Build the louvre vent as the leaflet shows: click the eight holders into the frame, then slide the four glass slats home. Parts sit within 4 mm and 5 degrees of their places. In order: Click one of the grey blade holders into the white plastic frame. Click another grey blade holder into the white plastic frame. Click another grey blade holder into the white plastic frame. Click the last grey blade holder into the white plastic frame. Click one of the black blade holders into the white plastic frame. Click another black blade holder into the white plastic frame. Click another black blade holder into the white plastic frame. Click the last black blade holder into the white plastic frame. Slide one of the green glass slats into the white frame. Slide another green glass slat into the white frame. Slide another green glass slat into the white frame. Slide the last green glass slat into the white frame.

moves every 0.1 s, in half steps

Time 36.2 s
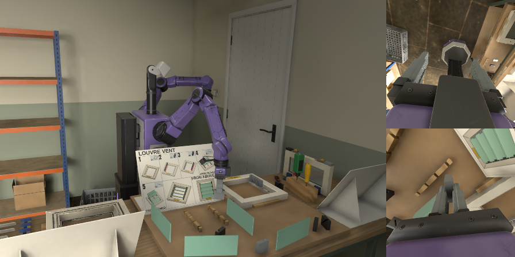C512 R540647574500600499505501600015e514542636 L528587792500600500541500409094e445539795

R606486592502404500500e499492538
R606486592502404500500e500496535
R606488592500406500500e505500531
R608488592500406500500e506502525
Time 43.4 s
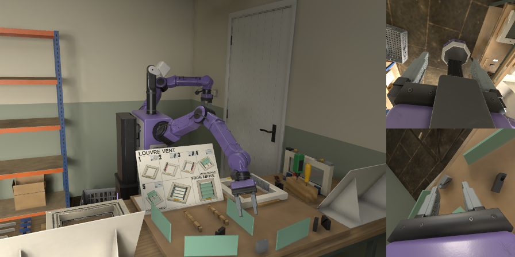C512 R559640504513579441407531520049e518563607 L528586792500600500541500409094e445539795

R452488368481518480500
R459490389485514483500
R472492426
R487496461493506493500e495524483
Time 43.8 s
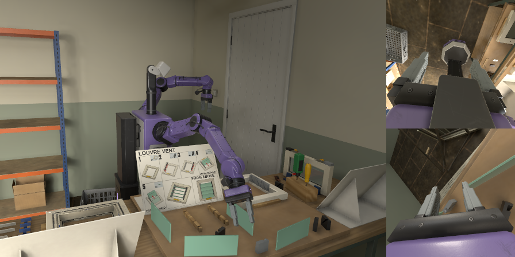C512 R553639487515574434412540525049e513571597 L528586792500600500541500409094e445539795

R497496485496502497500e503512496
hold
hold
R500500500
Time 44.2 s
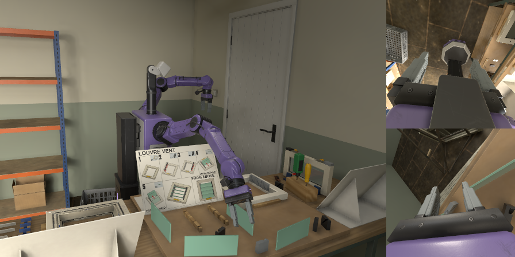C512 R553639486515573433412541525049e514572596 L528587792500600500541500409094e445539795

B501500501
B510500511
B525501528
R509498506 L505504507 B541502547
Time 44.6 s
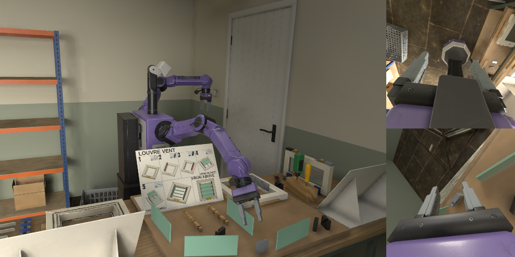C512 R567639494519573435411541520049e520572601 L527585798501600501546500411094e445539797

L512510514 B550503557
R514496513 B551503557
B543502547
B527501529
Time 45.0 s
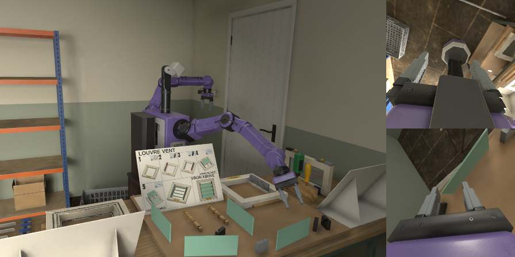C512 R611639526527573437409540508049e551572626 L530588822499600500557500418094e446539808

R486500489 B513500508
R484502485 L489490484 B512500488
B523499471
R500502498 L510502500 B538499456
